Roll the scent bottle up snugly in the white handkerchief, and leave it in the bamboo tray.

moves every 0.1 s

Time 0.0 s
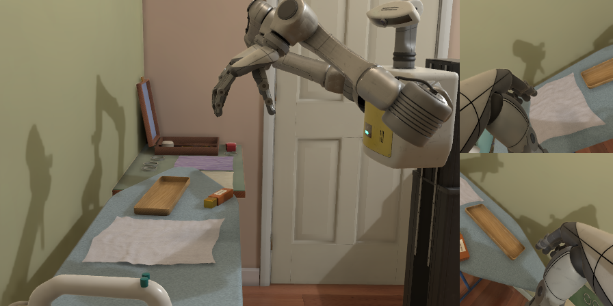C512 R511546691500600500401500485104t509490633i525612635m507613635r489613631e531520778 L511543574500600500599500515104t509510633i525388635m506387635r489387631e595538528

R501499501 L501499501
B500503500
B501510499
B502520497
B503530496
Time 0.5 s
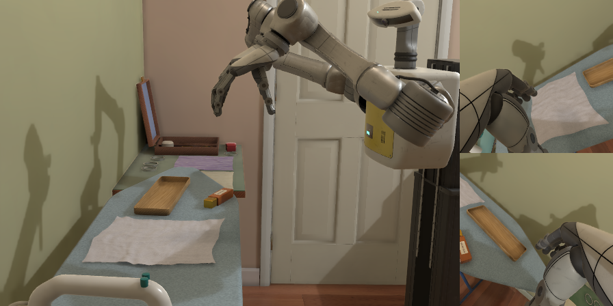C512 R512546688500600500401500485104t509490633i525612635m507613635r489613631e531520775 L510543570500600500599500515104t509510633i525388635m506387635r489387631e594538524

B504539495
B505547494
B505554492
B506559492
B507563491
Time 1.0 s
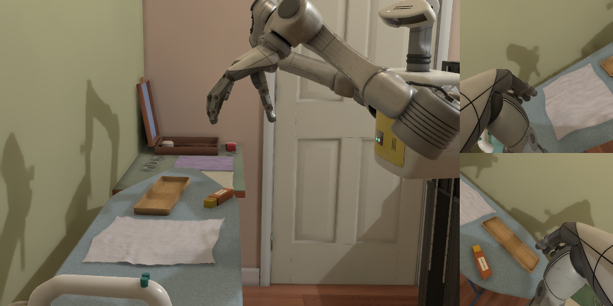C512 R513546662500600500401500488104t509490633i525612635m507613635r489613631e535520752 L509543545500600500599500512104t509510633i525388635m506387635r489387631e592538499

B507567491
B506568491
B507568491
B507566491
B506562492
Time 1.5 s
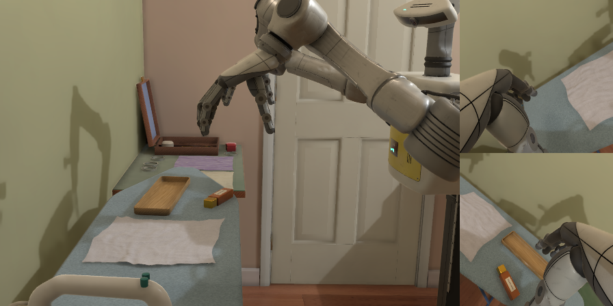C512 R514546630500600500400500491104t509490633i525612635m507613635r489613631e539520719 L506543513500600500600500509104t509510633i525388635m506387635r489387631e587538465

B505558493
B505551493
B505545494
B504535495
R501500503 B502527496
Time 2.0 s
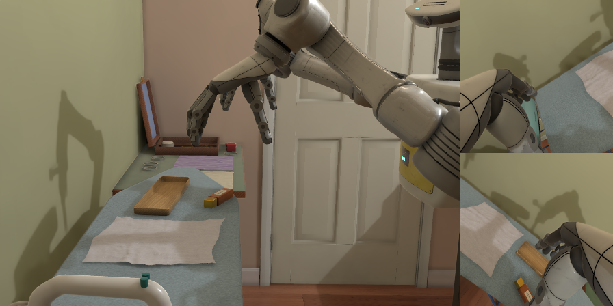C512 R514546609500600501400500494104t509490633i525612635m507613635r489613631e541520696 L503544492500600500600500507104t509510633i525388635m506387635r489387631e583538441

B501517498
hold
hold
hold
hold
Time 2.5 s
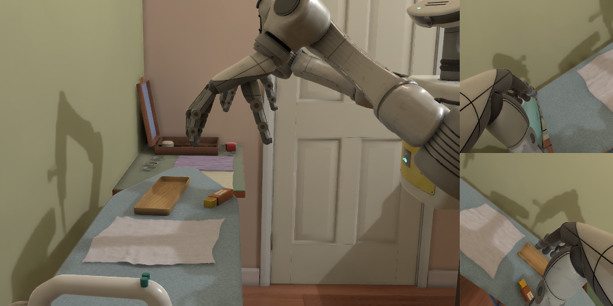C512 R515546608500600500400500494104t509490633i525612635m507613635r489613631e542520692 L503543491500600500600500506104t509510633i525388635m506387635r489387631e582538437

hold
hold
hold
hold
hold
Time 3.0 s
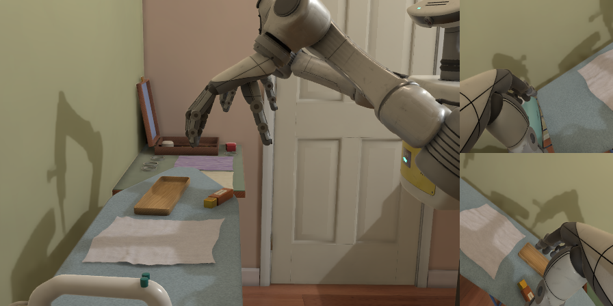C512 R515546607500600500400500494104t509490633i525612635m507613635r489613631e541520691 L503543490500600500600500506104t509510633i525388635m506387635r489387631e583538436

R496514509500504500500t500503501i500497501m500497500r500497500e506499507
R490529516500508500500t501507501i500493501m500493500r500493500e510503514
R486539521500510500500t501509500i500490500m500490500r500490500
R484543524499511500500t502510500i500490499m500489500r500490500
R482546525499512500500t502509500i500491499m500490500r500490500
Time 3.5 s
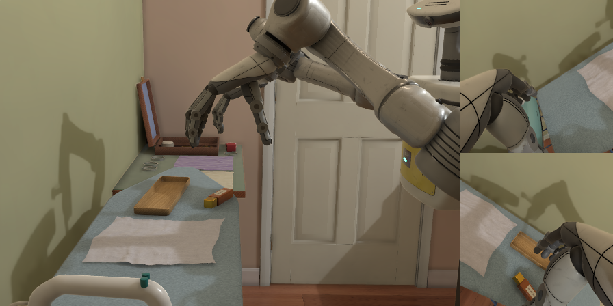C512 R507564616501600500400501510082t511502634i525599635m506600635r489601631e545524698 L503543490500600500600500506104t509510633i525388635m506387635r489387631e583538436

R483546525500512501500t502510500i500491500m500490500r500490500
R484546524501511501500t502510500m500489500r500489500
R484545524500511501500t501503500i500494500m500495500r500495500
R484546523500511500500t501503500i500495500m500496500r500496500
R486545521500510500500t500503500i500498500m500499500
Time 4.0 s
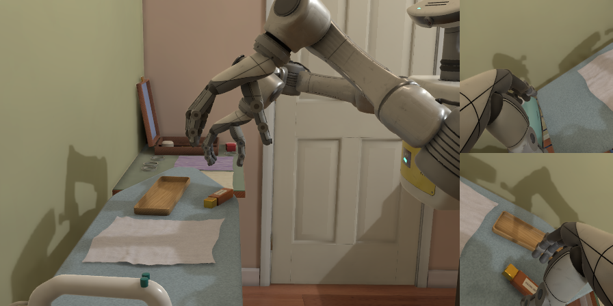C512 R498589628501600500405501530062t512511634i525589635m506589635r489590631e548537704 L503543490500600500600500506104t509510633i525388635m506387635r489387631e583538436

R488541518500509501500t501517498i500492499m500495499
R490536515500507501500t500501500i500499500m500499500
R493529511500505501500t500498500
R496523507500503501500
R498513504
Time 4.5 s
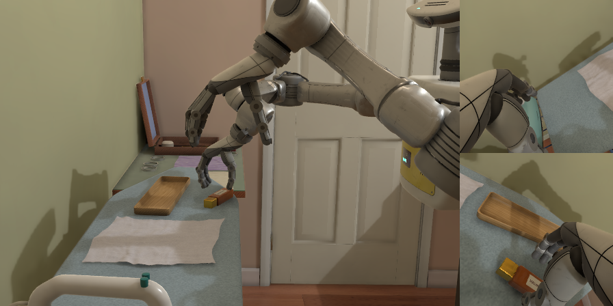C512 R493606634500600500408500539057t513515634i525587635m506588635r489589631e548546705 L503543490500600500600500506104t509510633i525388635m506387635r489387631e583538436

hold
hold
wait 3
R502498500
hold
hold
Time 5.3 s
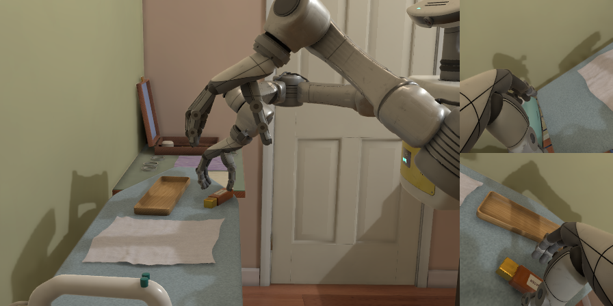C512 R493606634500600500408500539057t513515634i525588635m506588635r489589631e549546705 L503543490500600500600500506104t509510633i525388635m506387635r489387631e583538436

hold
R502509501500503500500t501503500i500497500m500496500r500496500
R502518501500504500500t501507500i500493500m500493500r500493500
R502520501500503500500t502510500i500490500m500490500r500490500
R501515501t502511500i500489500m500490500r500490500
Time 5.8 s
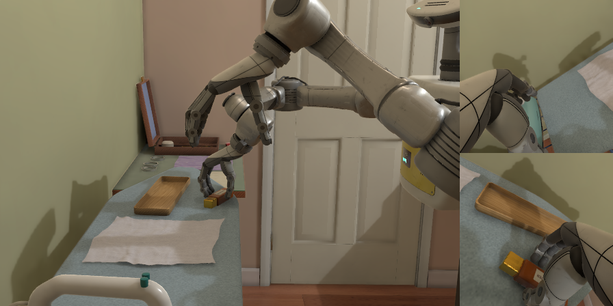C512 R493612634500600500410500543040t514523634i525579635m506579635r489580631e548550704 L503543490500600500600500506104t509510633i525388635m506387635r489387631e583538436

R501508501t502510500i500489500m500489500r500489500
R501502500t501508501i500495500m500495500r500495500
R501500500t499500500i500499500m500500499r500495500
Rt500507498i500497499m500500499r500498499
Rt501513496i499493498m500497499r500497499
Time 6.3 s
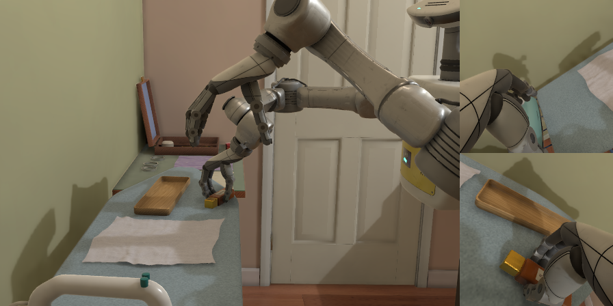C512 R493614634500600500410500543030t515527634i525573635m506574635r489573631e548551704 L503543490500600500600500506104t509510633i525388635m506387635r489387631e583538436

Rt501516496i499492498m500496499
Rt501517496i499490498m500494499
Rt501517496
R501497500t501517496 L501500501t500498500i500502500m500502500r500502500
R500483499500499500500t501517495 L499508505t501495501i500505501m500505500r500505500
R498467495500498500500t501517495 L496517510500501500500t501492500i500508500m500508500r500508500
R493462482500496500500t501517495 L495524514500502500500t501491500i500509500m500510500r500510500
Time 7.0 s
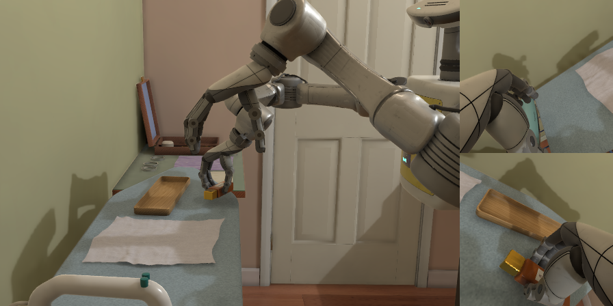C512 R492605632500600500409500541029t515528634i525573636m507573636r489573631e547547704 L502548493500600500600500506092t510503634i525395636m506394635r489394631e582540437

R487467468500494500500t501517496 L494528517500502500500t502490500i500510500m500511500r500510500
R482481457500493500500t501517496 L492530518501502500500t502490500i500510500m500511500r500511500
R479493451500493500500t501517496 L491531518501502500500t502490500i500510500m500511500r500511500
R479499449500493500500t501517496 L492531518500502501500t502489500i500510500m500510500r500511500
R479500450500493500500t501517496m500494498 L493530518500502501500t502489500i500510500m500510500r500510500
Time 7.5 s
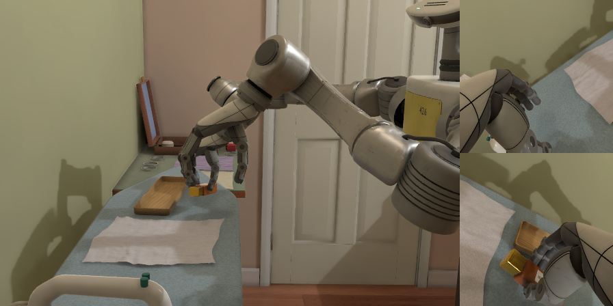C512 R482599608501600500404501529029t515528634i525573636m507573636r489573631e535545686 L496565502500600500600500502059t512487634i525412636m506412635r489411631e576550440

R479499451500493501500t501517496 L494530519501502500500t502489500i500511500m500511500r500510500
R479499451499493501500t501517496 L494530519501502500500t502490500i500511500m500511500r500511500
R479500450499493501500t501517496e483509456 L493531519500502501500t501491501i500505500m500505500r500505500
R479500450499493501500t501517496 L492530518500502501500t500498500i500505500m500505500r500505500
R479501450500493501500t501517496 L492530519500502500500t500498500i500504500m500504500r500504500
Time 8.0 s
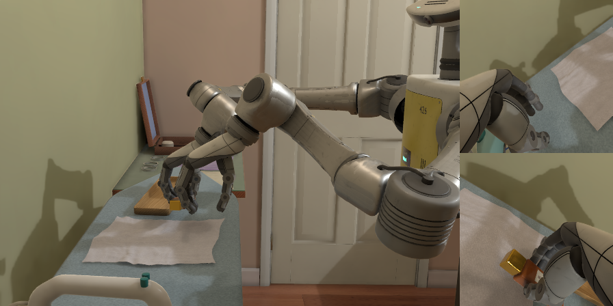C512 R471599581501600500401501517029t515528634i525573636m507573636r489573631e525548662 L492582511500600501600500498035t514475634i525424636m506424635r489423631e571560445

R479501451500493501500t501517496 L493530518500502500500i500502500m500501500
R480505454499494502500t501517496 L494527517t501492499i500504499m500501499
R483512460499494502500t501517495 L495523515501501501500t500499500i500501500m500501500
R488521473499495501500t501517495 L496520514501502500500t500497500i500503500m500502500
R494527485499497501500t501517495 L496518512t500502500i500499500m500501500
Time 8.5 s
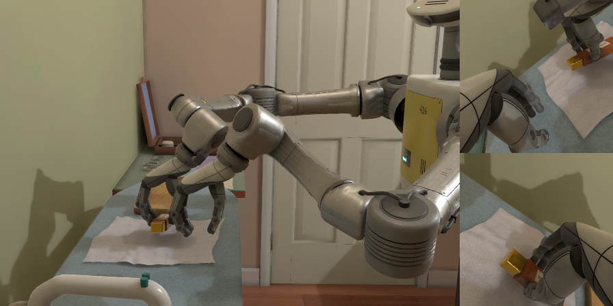C512 R463607560501600501400501507029t515528634i525573636m507573636r489573631e522550640 L488595519501600502600499495028t515471634i525428635m506427635r489426631e567570450

R498525495t501517496 L496515511t500501500i500499500
R500519500t501517496 L497511509500501501500
R501510502t501516496r500499500 L500506506
R501504502t501517495 L501502502
Rt501517495
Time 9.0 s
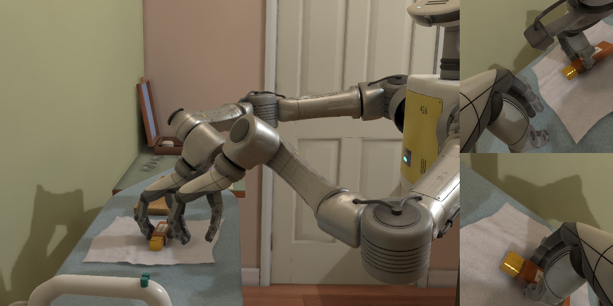C512 R462613559500600500400500506029t515527634i525572636m507573635r489573631e523554638 L487600522500600502600500494029t515472634i525427635m506427635r489426631e566574452

Rt501517496
Rt501516496
Rt501516496
Rt501517496 L501498501
Rt501517496
Rt501517496 L501498501
Rt501517496
Rt501517496
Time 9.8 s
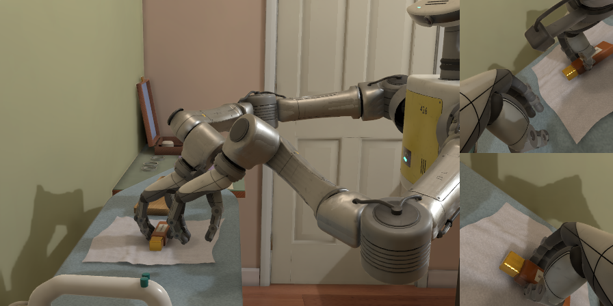C512 R462613559500600500400500506029t515527634i525572636m507573635r489573631e523554638 L487599522500600502600500494029t515472634i525427635m506427635r489426631e566574452

Rt501517496
Rt500508498i500495499m500497499r500499500 L501499501
Rt500500499i500499500m500499500r500499500
Rt500499500i500501500m500501500r500501500
hold
Rt500501500i500502500m500502500r500502500
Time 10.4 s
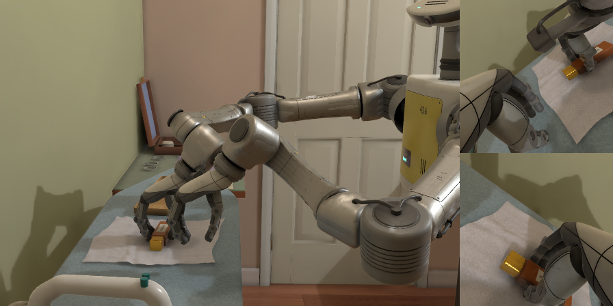C512 R462614559500600500400500506033t514525634i525574636m507574635r489574631e523555638 L487600522500600502600500494029t515472634i525427635m506427635r489426631e566574452

Rt500499500m500502500r500502500
Rt499496500i500505500m500505500r500506500
Rt499495500i500506500m500505500
Rt500498500
Ri500501499
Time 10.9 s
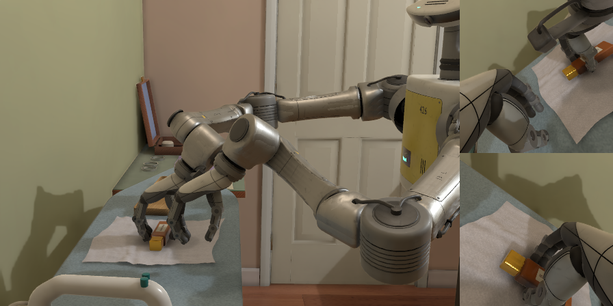C512 R462614559500600500400500506043t514521634i525580636m507579635r489580631e523555638 L487599522500600502600500494029t515472634i525427635m506427635r489426631e566574452

R502491501e500502499 L501501503
R502478502 L502503507
R509473509 L503506511
R520477519 L503508513
R529487528 L503509515
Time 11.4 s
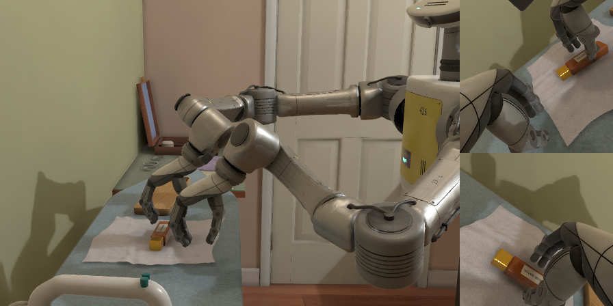C512 R467604564500600500400500506042t514522634i525579635m507580635r489580631e522551644 L487603526500600502600500494029t515472634i525427635m506427635r489426631e565576454

R534496533499499500500 L503509515
R535502534 L503509514
R535504534 L502508512
R533504531 L502507511
R531505529e510505530 L502506510
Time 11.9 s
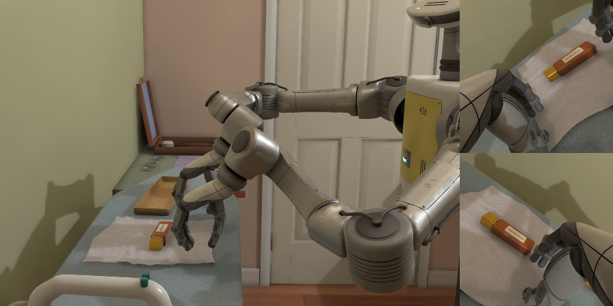C512 R484605581499600498400499505042t514522634i525579635m507580635r489580631e526550665 L488608533500600502600500494029t515472634i525427635m506427635r489426631e562580459

R525508524500500499500e509507523 L502506509
R518513517e507510516 L502505509e496502506
R510512509 L502504507
R505507503
hold
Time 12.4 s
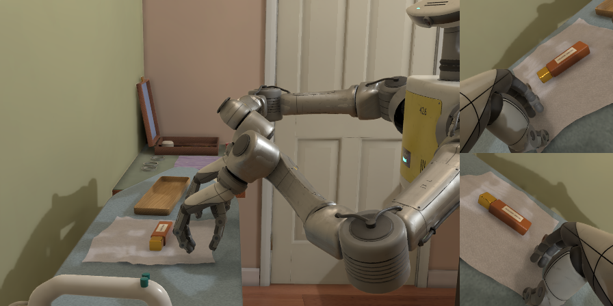C512 R490610587500600498400500505042t514522634i525579635m507580635r489580631e529554674 L488610536500600502600500494029t515472634i525427635m506427635r489426631e561582461

R501499500
hold
hold
R501506501t500501500m500498500r500498500 L500506500
R500513500t501504500i500496500m500495500r500495500 L500513500
R500515500r500495500 L500514500
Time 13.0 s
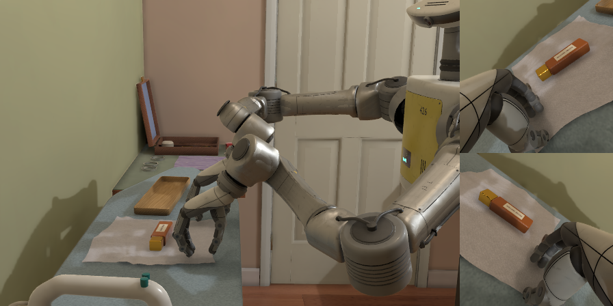C512 R490613588500600499400500505039t514523634i525578635m507577635r489578631e529555673 L488613535500600502600500494029t515472634i525427635m506427635r489426631e562583461

R500511500t501504500m500496500r500496500 L501510500
R501506500i500497500 L502506500
Rt500503500i500499500r500496500
Rt500509498i499496499m500497499r500496500
Rt501516497i499493499m500495499 Lt500501501
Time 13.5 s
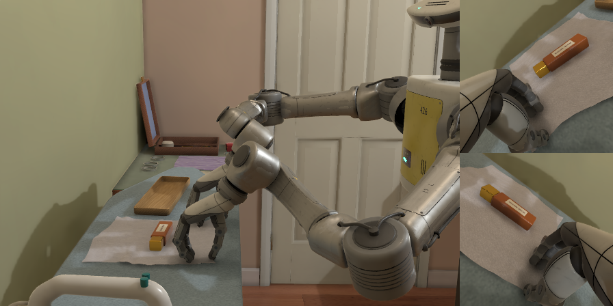C512 R490615587500600498400500505030t515528633i525573635m507574635r489572631e529557673 L488615535500600502600500494029t515471634i525426635m506427635r489426631e563585461

Rt501515497i499493499m500495499r500498500 Lt500502501
R502501501t500510498i500494499m499495500r500498500
Rt499502499r500496500
Rt498497501i500498500m500497500r500496500
Rt498494502i500501501m500498501
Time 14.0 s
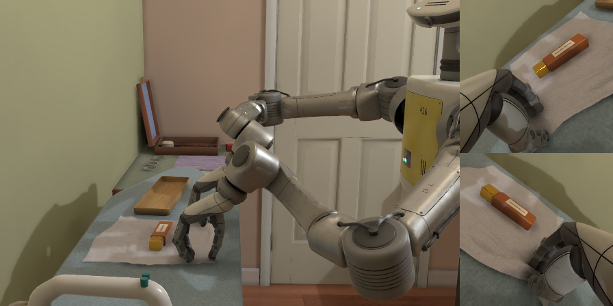C512 R490616587499600498400499505010t517541631i524566634m506568634r489567631e529557673 L488615535500600502600500494029t515471634i525426635m506427635r489426631e563585461

Rt498494502m500499501r500498500 Lt500503500
Rt499495502i500502501r500498500
hold
Rt499498501
Rt500501500i500499500m500498500r500499500 Lt500499501i500503500m500502501r500503500
R500502501t500507498i500496499m500496499 L500502500t500497500i500505500m500504500r500505500
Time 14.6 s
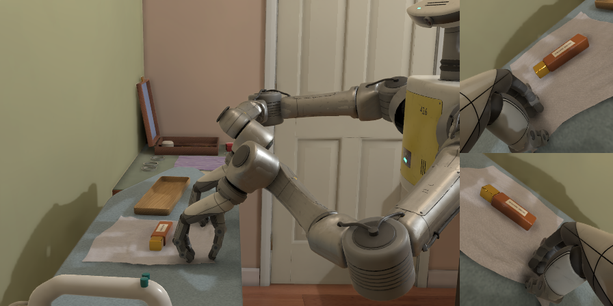C512 R490615587499600498400500505015t516536633i524567635m506568635r489564631e529557673 L488615535500600502600500494028t515472634i525427635m506427635r489428631e563585461

Rt501513496i500493498m500494499r500499500 L499502501t501496500m500505500r500505500
R499501501t501512496i500493498 L499502501t501495500i500505500m500505500r500505500
R499501501t500507498r500499500 L499502500i500505500m500505500r500505500
R499501501t499504499i499497500m500497500r500498500 L499502500t501495500i500505500m500505500r500505500
R499500501t499504499m500497500 L498502501t501494500i500506500m500505500r500505500
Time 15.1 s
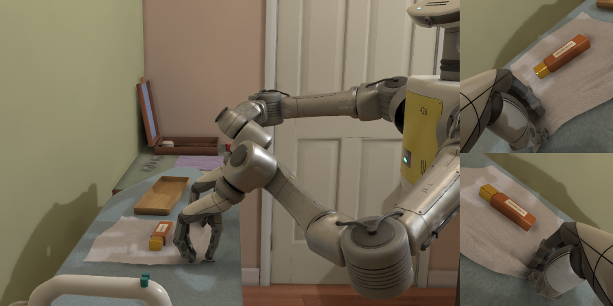C512 R489616587500600498400500505000t518546631i524561633m506562633r489562631e529557673 L487615535500600502600500494017t515468635i525434636m506435635r489436631e562585461

R499500501t499504499i499496499m500497500r500498500 L498502501t501494500i500506500m500505500r500505500
R498501501t499506499i500495499m500497500r500498500 L499502501t501493500i500507500m500505500r500505500
R498501501t500506498r500498500 L499502501t501492499i500507499m500505500r500505500
R498501501t500507498m500497500r500498500 L498502500t502491499i500507499m500505500r500505500
R498501501t500508497i499495498m500497499r500498500 L498502500t501492499i500506499m500505500r500505500
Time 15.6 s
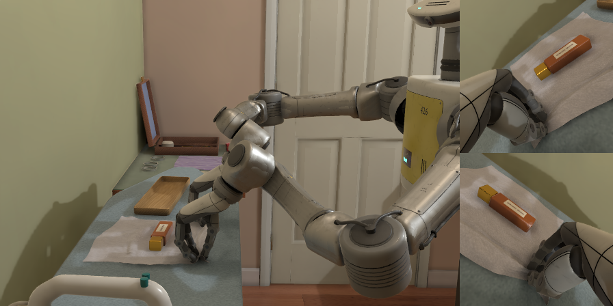C512 R488616587500600498400500505000t518545632i524560634m506559634r489559631e529557673 L486615535500600502600500494002t517461635i525444635m506443636r489444632e562585462

R498501501t500509497i499495498r500498500 L498502501t501493500i500505500m500505500r500505500
Rt500509497i499494498m500497499 L499502501t501493500m500505500r500504500
R497497501t500509497 L497499501t501492499i499503499
R491489503t500509497 L490491500t502490499m500501500
R484479504t500509497r500499500 L483480500t502488496i499504498m500503498
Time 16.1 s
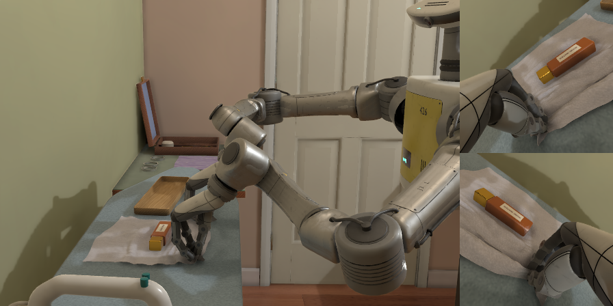C512 R486614588500600499400500505000t518546632i524560634m507559634r489557631e529556673 L483614535501600502600500494000t517458636i525449635m506447636r489449632e560584463

R479471505t500509497 L478470501t502482493i498507497m500506497
R475470505t500509497 L473469502t503477491i497509496m499508496
R469475505t500509497m500496499 L467475502t503477492
R465483504t500509497i499493498 L464484502t503477492
R465491504t500509496r500499500 L464492502t503477491
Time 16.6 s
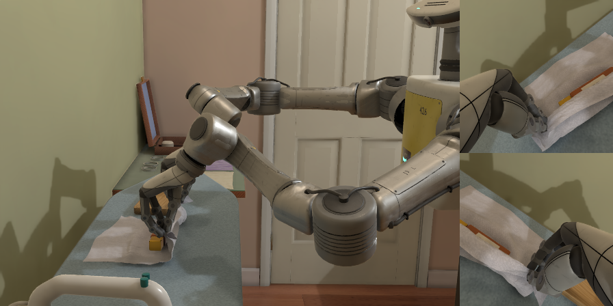C512 R468601590500600499400501505000t518546632i524560635m507559635r489556631e528548671 L465601536501600502600499494000t517458636i523450634m506449635r489449632e551575470

R469496503t500510496i499492497m499495498 L467496503t503477491e485490519
R475499503t500510496 L473498502t503477491
R482500503t500511496 L482499502t503477491
R491500502t500511496 L492500501t503477491
Rt500511496 Lt503477491
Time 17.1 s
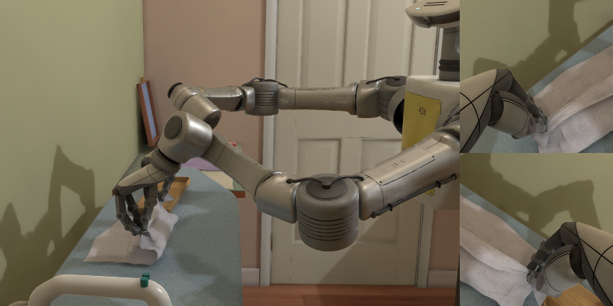C512 R458601590500600498400500505000t518546632i524560635m506558635r489555631e526548667 L454601537501600502600499494000t517458636i523450634m506449635r489449632e545571476

Rt500510496 Lt503477491
Rt500510496 Lt503477491
Rt500510496 Lt503477491
Rt500509497i499493498m500497499 Lt502479493i499507497m500504498r500499500
Rt499500499i500500499m500503499r500507500 L500499500t501490496i501498500m501495499r500492501
Rt498488501i501509500m500511500r500509499 Lt499507498i502484501m501483500r500480502
